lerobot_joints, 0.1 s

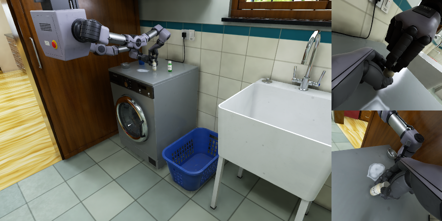R joints 67 -4 37 37 -108 -91, 645 -135 943, 0 0 -100, -25 97 0, 14, tips 15 31 124, 22 59 125, 5 62 125, -12 42 57, -28 39 52. L joints 52 -16 37 56 -63 -6, 647 -132 901, -36 -81 -46, -91 41 0, 23, tips 15 -29 124, 22 -67 125, 5 -68 125, -12 -43 55, -28 -40 51. Torso joints 421. Base. Camera -657 -1254 1384, 69 54 -48, 60 -80 -3
{"right_j1.pos": 66.6, "right_j2.pos": -3.7, "right_j3.pos": 36.6, "right_j4.pos": 36.5, "right_j5.pos": -107.6, "right_j6.pos": -91.2, "right_grip.pos": 15, "right_thumb_x.pos": 15.0, "right_thumb_y.pos": 31.1, "right_thumb_z.pos": 124.2, "right_index_x.pos": 21.6, "right_index_y.pos": 59.4, "right_index_z.pos": 124.8, "right_middle_x.pos": 5.0, "right_middle_y.pos": 61.6, "right_middle_z.pos": 125.0, "right_ring_x.pos": -11.7, "right_ring_y.pos": 42.0, "right_ring_z.pos": 56.6, "right_little_x.pos": -27.5, "right_little_y.pos": 39.1, "right_little_z.pos": 51.5, "left_j1.pos": 51.8, "left_j2.pos": -16.5, "left_j3.pos": 37.2, "left_j4.pos": 55.8, "left_j5.pos": -62.8, "left_j6.pos": -5.5, "left_grip.pos": 24, "left_thumb_x.pos": 15.1, "left_thumb_y.pos": -29.3, "left_thumb_z.pos": 123.6, "left_index_x.pos": 22.3, "left_index_y.pos": -67.3, "left_index_z.pos": 125.2, "left_middle_x.pos": 5.0, "left_middle_y.pos": -67.6, "left_middle_z.pos": 125.0, "left_ring_x.pos": -11.8, "left_ring_y.pos": -42.9, "left_ring_z.pos": 55.3, "left_little_x.pos": -27.8, "left_little_y.pos": -40.3, "left_little_z.pos": 50.9, "t1.pos": 420.5, "forward.pos": 0.0, "left.pos": 0.0, "turn_left.pos": 0.0}

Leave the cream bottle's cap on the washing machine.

{"right_j1.pos": 66.7, "right_j2.pos": -3.9, "right_j3.pos": 38.0, "right_j4.pos": 36.7, "right_j5.pos": -108.7, "right_j6.pos": -90.1, "right_grip.pos": 0, "right_thumb_x.pos": 16.0, "right_thumb_y.pos": 49.1, "right_thumb_z.pos": 118.2, "right_index_x.pos": 20.5, "right_index_y.pos": 51.4, "right_index_z.pos": 122.8, "right_middle_x.pos": 5.0, "right_middle_y.pos": 50.8, "right_middle_z.pos": 120.3, "right_ring_x.pos": -11.6, "right_ring_y.pos": 42.5, "right_ring_z.pos": 56.0, "right_little_x.pos": -27.3, "right_little_y.pos": 39.3, "right_little_z.pos": 51.1, "left_j1.pos": 51.4, "left_j2.pos": -16.5, "left_j3.pos": 37.4, "left_j4.pos": 55.6, "left_j5.pos": -62.9, "left_j6.pos": -5.5, "left_grip.pos": 9, "left_thumb_x.pos": 19.1, "left_thumb_y.pos": -65.3, "left_thumb_z.pos": 107.6, "left_index_x.pos": 20.4, "left_index_y.pos": -47.2, "left_index_z.pos": 118.2, "left_middle_x.pos": 5.0, "left_middle_y.pos": -48.2, "left_middle_z.pos": 116.8, "left_ring_x.pos": -11.7, "left_ring_y.pos": -42.9, "left_ring_z.pos": 55.2, "left_little_x.pos": -27.6, "left_little_y.pos": -40.4, "left_little_z.pos": 50.8, "t1.pos": 420.4, "forward.pos": 0.2, "left.pos": -0.1, "turn_left.pos": 0.0}
